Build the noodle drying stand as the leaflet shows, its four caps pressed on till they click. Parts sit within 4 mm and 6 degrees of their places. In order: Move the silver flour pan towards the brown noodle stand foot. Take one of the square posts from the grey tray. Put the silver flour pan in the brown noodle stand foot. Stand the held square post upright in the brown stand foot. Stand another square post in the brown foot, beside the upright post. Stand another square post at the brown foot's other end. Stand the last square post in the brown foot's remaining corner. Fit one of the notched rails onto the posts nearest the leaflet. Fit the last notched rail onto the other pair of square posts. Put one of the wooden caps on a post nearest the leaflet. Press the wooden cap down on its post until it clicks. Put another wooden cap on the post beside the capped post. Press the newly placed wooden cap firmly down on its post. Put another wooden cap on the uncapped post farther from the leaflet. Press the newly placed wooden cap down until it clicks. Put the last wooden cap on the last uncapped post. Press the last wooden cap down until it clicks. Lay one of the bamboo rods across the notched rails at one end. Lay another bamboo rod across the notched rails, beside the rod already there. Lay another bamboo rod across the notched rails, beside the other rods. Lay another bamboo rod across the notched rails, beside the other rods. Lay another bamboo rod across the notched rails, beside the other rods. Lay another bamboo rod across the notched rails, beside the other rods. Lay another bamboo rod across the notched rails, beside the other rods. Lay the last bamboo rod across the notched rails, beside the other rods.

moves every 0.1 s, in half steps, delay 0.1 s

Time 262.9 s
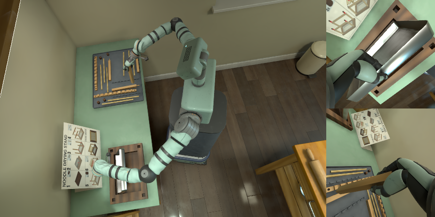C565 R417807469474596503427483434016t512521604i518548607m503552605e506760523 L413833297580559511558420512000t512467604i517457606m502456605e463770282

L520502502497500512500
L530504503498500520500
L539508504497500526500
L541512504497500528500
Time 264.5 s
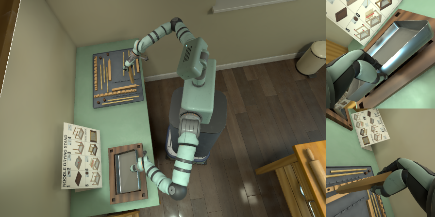C565 R417807469474597503427483434016t512521604i518548607m503552605e505760523 L434855300513599501597487519000t511467604i516457605m502456605e500770262

L510524499496500519500
L508518501495500515500
L506514501497500512500
L504508500499500508500
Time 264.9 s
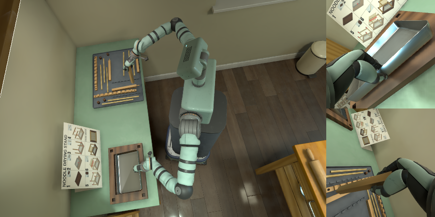C565 R417807469474597503427483434016t512521604i518548607m503552605e505760523 L436861301498600499598502518000t511467604i516457605m502456605e508778263

L504502500499500506500
L504500500
hold
hold
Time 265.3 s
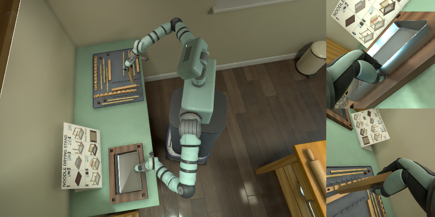C565 R417807469474597503427483434016t512521604i518548607m503552605e505760523 L436862301494600498598507518000t511467604i516457605m502456605e510781264

Lt501490496i500507497m501504498
Lt500501500i500501500m500501500
Li500499500m500499500
Lt500501500i500499500m500498500
Lt500502500i500497500m500498500
Lt500502500i499494501m500497500
Lt501506500i500490499m500494500
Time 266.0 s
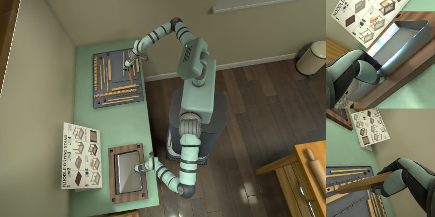C565 R417807469474597503427483434016t512521604i518548607m503552605e505760523 L436862301494600498598506518003t511470605i516456606m502454605e510781264

Li501488498
Lt501503500i502493498m501496500
Lt501499500i502498500
hold
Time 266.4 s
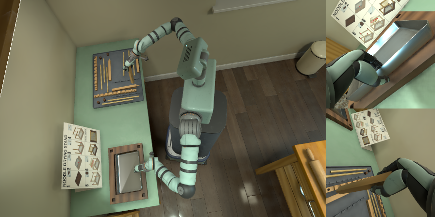C565 R417807469474597503427483434016t512521604i518548607m503552605e505760523 L436862301494600498598507518015t512475605i517446605m503449605e510781264

hold
hold
L502494500500500498500i500501500
L500490500502502496500
